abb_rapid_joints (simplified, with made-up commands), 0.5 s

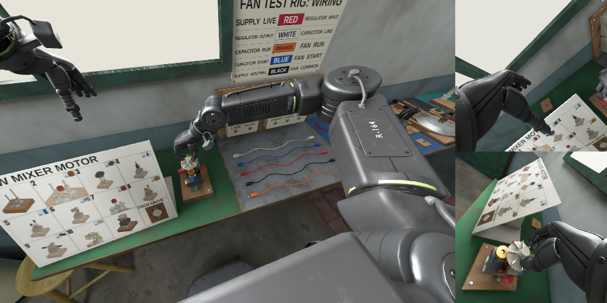R joints 101 33 -108 106 94 -38 4, 487 4 988, -1 3 -100, 38 93 2, 26, tips 13 20 105, 20 59 106, 6 58 105, -9 34 54, -18 33 47. L joints 150 44 -124 110 100 -68 59, 500 178 1219, 0 0 -100, -100 0 0, 81, tips 13 10 103, 18 -89 104, 3 -90 105, -11 -90 102, -24 -88 86. Torso joints 724. Base. Camera 129 -24 1392, 63 -20 -75, -31 -95 0
T_ROB_R: MoveAbsJ [101.4,33.1,-107.8,106.0,94.4,-37.9,4.0], v10, fine, tool0;
T_ROB_R: g_MoveTo 25.8;
T_ROB_R: Set_thumb [12.9,19.8,104.6];
T_ROB_R: Set_index [20.3,58.8,105.7];
T_ROB_R: Set_middle [5.5,57.7,105.1];
T_ROB_R: Set_ring [-8.5,33.7,53.6];
T_ROB_R: Set_little [-17.8,32.8,47.5];
T_ROB_L: MoveAbsJ [149.6,44.2,-124.3,109.7,99.8,-68.1,58.7], v10, fine, tool0;
T_ROB_L: g_MoveTo 80.6;
T_ROB_L: Set_thumb [12.6,10.3,103.3];
T_ROB_L: Set_index [17.7,-89.0,104.2];
T_ROB_L: Set_middle [3.3,-89.5,105.2];
T_ROB_L: Set_ring [-10.5,-90.1,102.1];
T_ROB_L: Set_little [-23.7,-87.9,85.7];
Set_torso [724.4];
Set_base [0.0,0.0,0.0];

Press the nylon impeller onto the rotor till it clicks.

T_ROB_R: MoveAbsJ [108.6,37.0,-103.7,107.1,104.7,-45.7,-0.7], v150, fine, tool0;
T_ROB_R: g_MoveTo 60.2;
T_ROB_R: Set_thumb [12.9,2.7,104.5];
T_ROB_R: Set_index [20.4,75.2,105.8];
T_ROB_R: Set_middle [5.4,75.8,105.1];
T_ROB_R: Set_ring [-8.5,33.8,55.2];
T_ROB_R: Set_little [-17.7,32.3,49.4];
T_ROB_L: MoveAbsJ [149.7,44.2,-124.3,109.5,100.0,-68.2,58.6], v10, fine, tool0;
Set_torso [723.0];
Set_base [0.0,-0.1,0.0];
